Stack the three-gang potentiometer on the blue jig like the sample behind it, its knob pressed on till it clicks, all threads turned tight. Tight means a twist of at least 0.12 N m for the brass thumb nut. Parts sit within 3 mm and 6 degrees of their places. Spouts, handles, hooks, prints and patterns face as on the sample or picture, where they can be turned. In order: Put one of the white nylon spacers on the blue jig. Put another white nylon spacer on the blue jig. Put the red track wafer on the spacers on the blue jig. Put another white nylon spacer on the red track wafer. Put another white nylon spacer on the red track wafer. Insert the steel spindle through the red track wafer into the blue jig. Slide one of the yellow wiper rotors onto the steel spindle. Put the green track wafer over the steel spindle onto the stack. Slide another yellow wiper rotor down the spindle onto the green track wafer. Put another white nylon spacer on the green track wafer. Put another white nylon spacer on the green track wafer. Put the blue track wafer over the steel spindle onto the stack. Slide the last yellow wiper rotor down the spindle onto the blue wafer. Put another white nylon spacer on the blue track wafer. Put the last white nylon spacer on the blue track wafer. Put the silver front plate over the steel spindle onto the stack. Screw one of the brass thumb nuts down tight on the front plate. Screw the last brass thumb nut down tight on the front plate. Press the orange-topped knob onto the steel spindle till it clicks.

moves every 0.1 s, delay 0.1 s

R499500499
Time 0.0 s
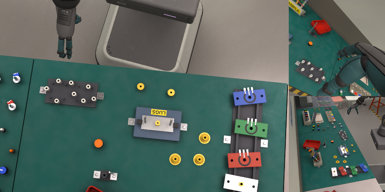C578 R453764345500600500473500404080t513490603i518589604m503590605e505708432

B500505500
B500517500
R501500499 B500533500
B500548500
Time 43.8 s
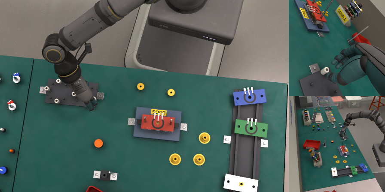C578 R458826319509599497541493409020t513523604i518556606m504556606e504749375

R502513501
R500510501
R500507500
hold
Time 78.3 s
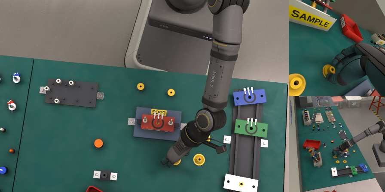C578 R521831274499599489418493444023t513522604i518557605m504557605e549752366

hold
hold
hold
hold
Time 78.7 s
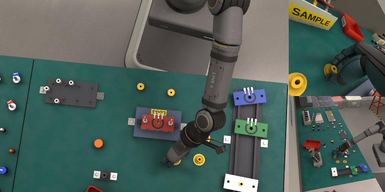C578 R521831274499599489418493444023t513522604i518557605m504557605e550752366

Rt500505500i500495500m500495500
hold
Rt500505500i500495500m500495500
Rt500505500i500494500m500499500
Rt500505500i500495500
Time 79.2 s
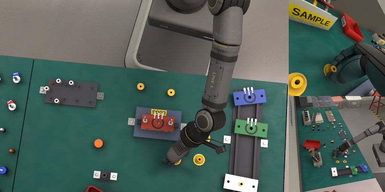C578 R521831274499599489418493444015t513525605i518552605m504553606e550752366

Rt500506500i500494500
Rt500503499i500498499m500498499
Rt500505498i500496498m500497499
Rt501509497i499494498m500496499
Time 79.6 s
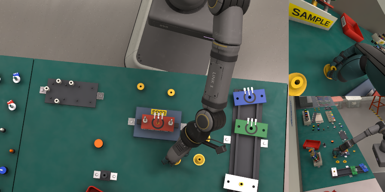C578 R521831274499599489418493444010t513528605i518549605m504552605e549752366

Ri499493498
R499495500500501500500
R499486500500503500500
R498472503500507500500
R497456506500513500500
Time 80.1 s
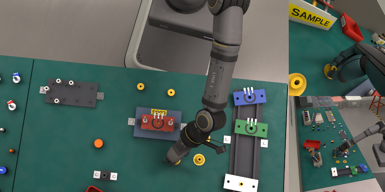C578 R521829274499599489417493445008t512529604i518549606m504550605e549751366

R494444514501518500500
R490437523501523500500
R486437534501525500500
R482441543501526500500
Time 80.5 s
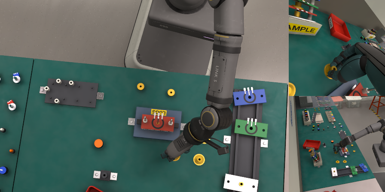C578 R519816276497599489410493458008t512529604i518549606m504550605e549748370

R478447550501527500500
R476455556501526500500
R476466556501525500500
R478478551501521500500
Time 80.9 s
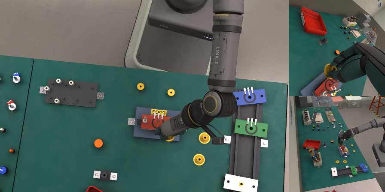C578 R513798292494599491401493487008t512529604i518549606m504550605e545739381

R482488539501516500500
R488495524
R494499512501505500500
hold
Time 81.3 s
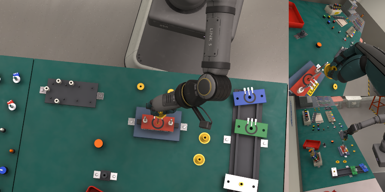C578 R508794304493599492400493503008t512529604i518549606m504550605e542737387

hold
hold
hold
Rt503509498
R499500499
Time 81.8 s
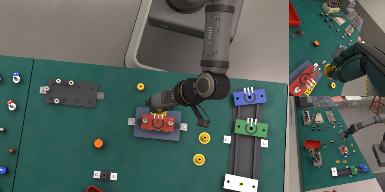C578 R508794304493600493400493504008t512529604i518549606m504550605e542737387

R499503493501500499500
R498506488501500498500
R498508485502500498500
R498509486501500498500
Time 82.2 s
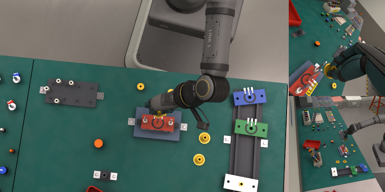C578 R508795302494600494400494504008t513529605i518549606m504550605e544738384

R499509490501500498500
R499508494
R499507497
R499506499
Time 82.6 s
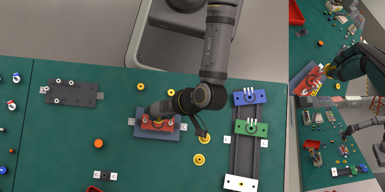C578 R508797300496600495400496504008t513529605i518549606m504550605e544739381

R499506500
R499507500
R499507500
R499508500
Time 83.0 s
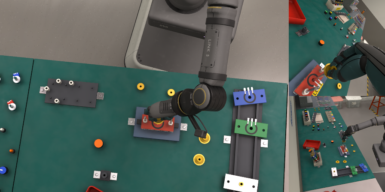C578 R508800299496600495400496504008t513529605i518549606m504550605e545740380

R499511500499500500500
R499515501496500500500t501508497i500493497
R499518502487500501500
R499521504478499501500
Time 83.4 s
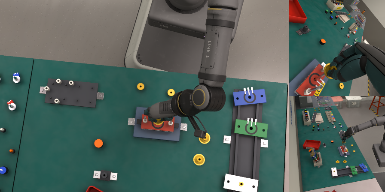C578 R507803299495600491400496504007t513529605i518549605m504550605e545740381

R500524505473499501500
R500525505473498500500
R501527503480499499500
R501527501488499499500
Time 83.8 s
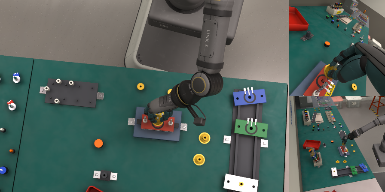C578 R507809300494595468400495504008t513529604i518548605m504549604e543737387

R501526500
R500526499
R499525499m500501501
R499523499
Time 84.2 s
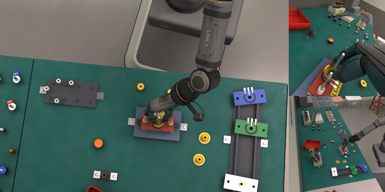C578 R508817300495592461400496504008t512528604i518548605m504549604e545737387

R499520499
R499516499
hold
hold
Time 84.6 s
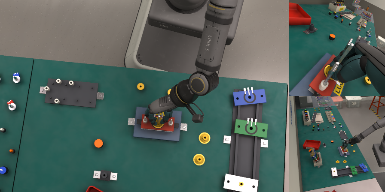C578 R508822300495592461400496504008t513529604i518548605m504549603e547738385

hold
Rt501508498m500499501
hold
hold
Rt501508498i499496499m500501502
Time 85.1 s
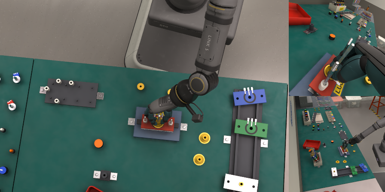C578 R508822300495592461400496504008t512528605i518548605m504549603e547738385

Rt501503499i499501500m500504502
Rt500497499i500507500m500507502
R499503498t500494500i500508500m500508503
R499499498t500493500i500508500m499508503
R499494499t500494500i500504500m499509504
R499485499t500498500m499510505
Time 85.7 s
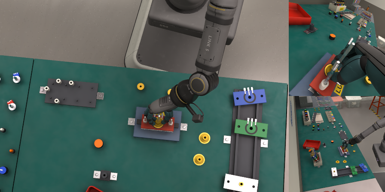C578 R508822300495592461400496504017t512524604i518555605m504551602e547738385

R498476499m500509504
R498464499m500502501
R498455500m500498499
R499449500m500496498
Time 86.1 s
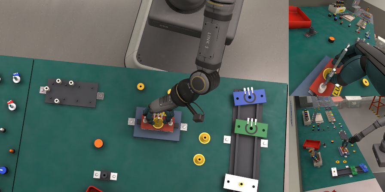C578 R508817300495592461400496504024t512521604i518557605m503560607e545737387

R499449500m500497499
R499462500
R499477500
hold
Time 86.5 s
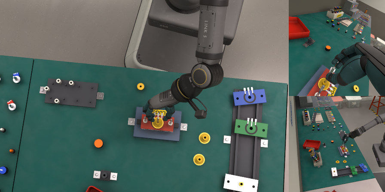C578 R508801300495592461400496504022t512522604i518557605m503557605e539734394

hold
hold
hold
hold
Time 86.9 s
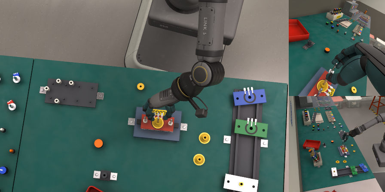C578 R508800300495592461400496504022t512522604i518557605m503557605e539734394

R513494499502490500500t500497500i500503500m500504500
R528489498504480500500t500491500i500509500m500509500
R546490498506469500500t500486500i500514500m500514500
R557495498507464501500t500484500i500515500m500515500
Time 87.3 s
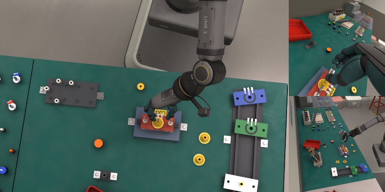C578 R512798300499593463400496493033t512517604i518562605m503562605e536733397

R565503497508460502500i500511500
R568508497508459502500
R569513496508458503500
R568516497507458504500
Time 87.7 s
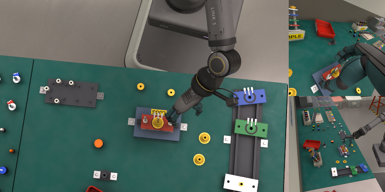C578 R531799299510596473411496455059t512504604i518575605m503575605e535732400

R568520497507458505500
R567523497506458505500
R566527497506458506500
R563530496505459506500
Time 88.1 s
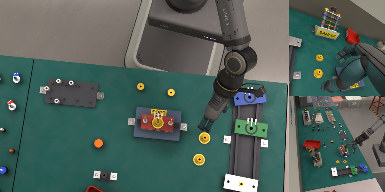C578 R552805298514598486439497421060t512503604i518575605m503575605e539733398

R557534497504460506500
R549537497503463506500
R536537498502469505500
R524533499501475504500
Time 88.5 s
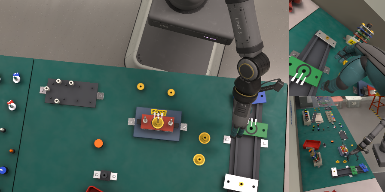C578 R569815298511599496475498403060t512503604i518575605m503575605e545735392

R512523499501484503500
R505513500
R501505500500496500500
hold
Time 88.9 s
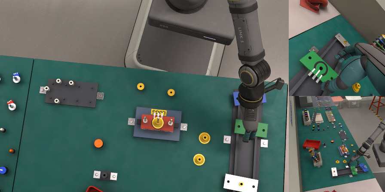C578 R574822297508600498493499400060t512503604i518575605m503575605e547737389

hold
R499500500500500500500
hold
hold
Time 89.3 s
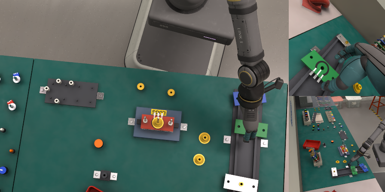C578 R574822298509600498494499400060t512503604i518575605m503575605e546737389

R499504500
R499508500
R499512500
R499514499
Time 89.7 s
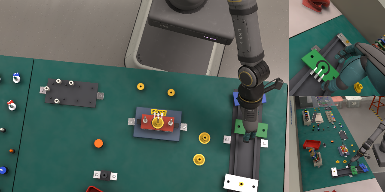C578 R574824298508600498494499400060t512503604i518575605m503575605e547737388

R499515499
R499515499
R498512499
R497508499
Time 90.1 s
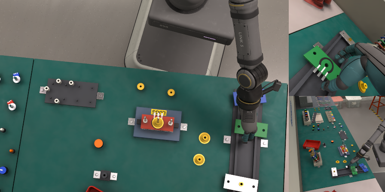C578 R574828297508600498493499400060t512503604i518575605m503575605e549738386

R496505499
R496502498
R497501499
R498500499
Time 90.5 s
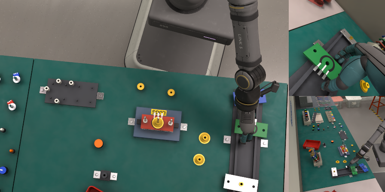C578 R573830297508600498494499400060t512503604i518575605m503575605e549739386

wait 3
Rt500503500i500496500m500497500
Rt500509500i500491500m500492500
Rt500505500i500495500m500494500
Rt501506500i500497500m500499500
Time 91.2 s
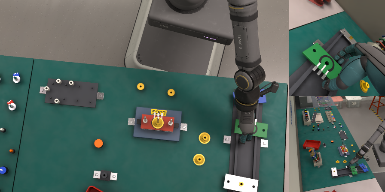C578 R573830297508600498494499400048t512509604i518569605m503569605e549739386

Rt500501500i500498500m500498500
Rt500504500i500495500m500495500
Rt500504500i500495500
Rt500504500i500496500m500495500
Rt500501500i500499500m500499500
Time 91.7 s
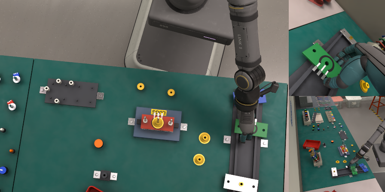C578 R573830297508600498494499400042t513511604i518566605m503565605e549739386

Rt500505500i500497500
Rt501510499i500494499m500498499
Rt501511499m500497499
R499498500t501512498i499492499m500495499
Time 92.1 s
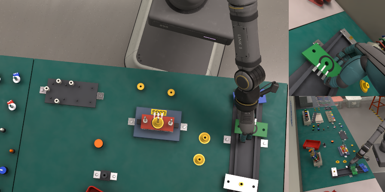C578 R573830297508600498494499400039t513513605i518565605m503564605e549739386

R497491500
R494481500
R482469499500499499500i500492499
R467460497
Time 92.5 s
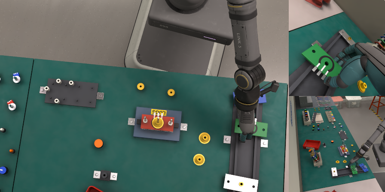C578 R572826297509600498494499400038t513513604i517565605m503564605e547737387

R452456496500498499500
R441456496500498499500
R435458496500498499500
R431461496500498499500
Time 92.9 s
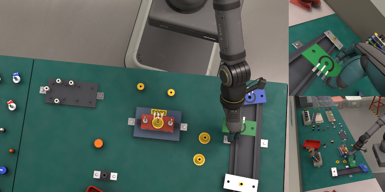C578 R557813296510600498495499400038t513513604i518564605m503564605e537734393

R429463495500498499500
R428465494500498499500
R428468494500498499500
R430472495500498499500
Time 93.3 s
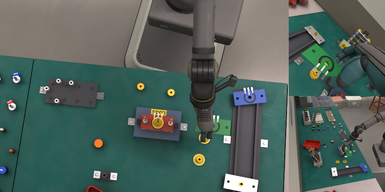C578 R536803294511599499497499400038t513513604i518564605m503564605e532733396

R438480496500498499500
R449487497
R466493498
R481497499500499500500
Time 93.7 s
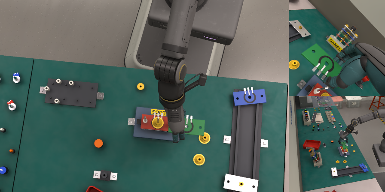C578 R519797294512599499499499400038t513513604i518564605m503564605e530733394

hold
R497500500
hold
hold
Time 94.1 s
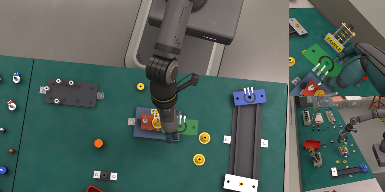C578 R517797294512599499499499400038t513513604i518564605m503564605e529734394

R487502505
R475504511499501500500
R465505516
R463505517499502500500
R468505515
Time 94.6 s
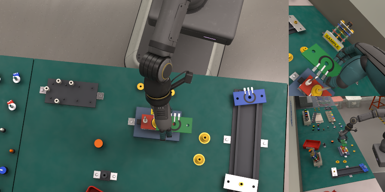C578 R511798296512599498499498400038t513513604i518564605m503564605e528733395

R476505511
R484505507
R491505504
R495504502
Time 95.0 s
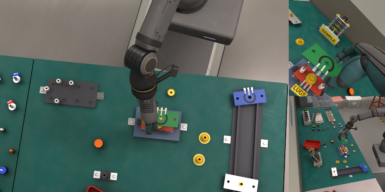C578 R503800300512599498497498400038t513513604i518564605m503564605e527733396

R498504501
R499505500t499511499
R499506500
R500508500
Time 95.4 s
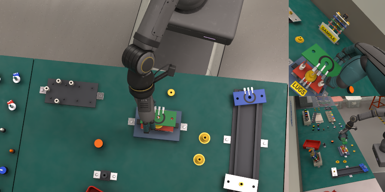C578 R503801300512599498497498400038t512513604i518564605m503564605e527733395

R499509500
R500510500
R499510500t502512498
R500510500
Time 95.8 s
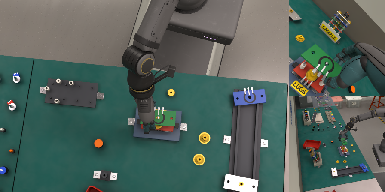C578 R503804300512599498497498400038t511513605i518564605m503564605e527734394

R499509500
hold
hold
hold
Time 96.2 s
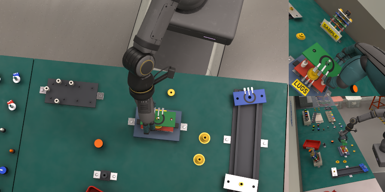C578 R503806300512599498497498400038t512513604i518564605m503564605e527734394

hold
R500501499500501500500
R501502499500502501500
hold
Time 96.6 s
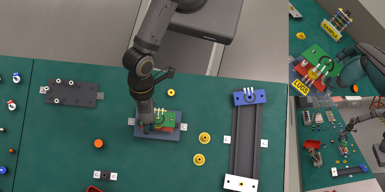C578 R503807300512599498497498400038t512513604i518564605m503564605e527734394

hold
hold
hold
R499500500
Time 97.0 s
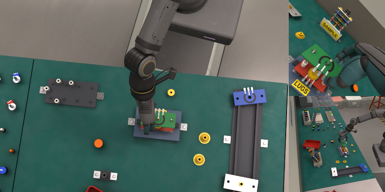C578 R503807300511599498496498400038t512513604i518564605m503564605e527734394

R499502500500500499500
R499505500
R499510500
R499516500
R499521500
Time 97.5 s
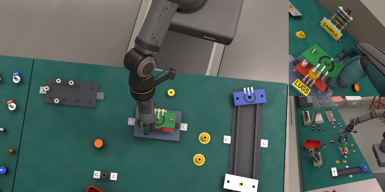C578 R503810300512599498496498400038t512513604i518564605m503564605e527734393

R499525500e501504488
R500526500
R500523500
R500518500
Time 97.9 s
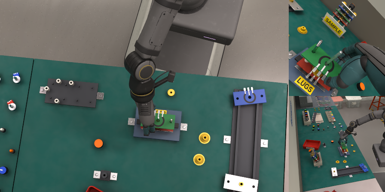C578 R503817300512599498496498400038t512513604i518564605m503564605e527735389

R499512500
hold
hold
hold
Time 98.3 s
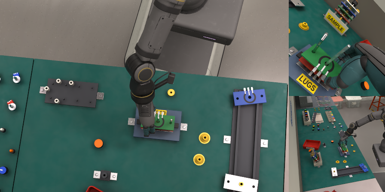C578 R503820300512599498496498400038t512513604i518564605m503564605e527736388

hold
R500499500t501509499i500494499m500497499
R500498500t500503500i500498500m500499500
Rt500499500i500501500m500501500
Rt500499500i500501500m500502500
R499495500t500498500i500502500m500502500
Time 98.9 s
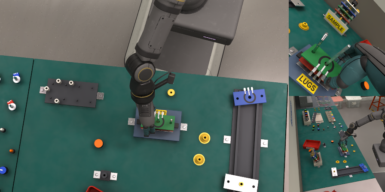C578 R503820300512599498496498400040t512512605i518565605m503564605e527735388

R499489500t500498500i500502500m500503500
R499480500t500495500i500506500m500506500
R500474500t501493500i500508500m500509500
R500478500i500507500
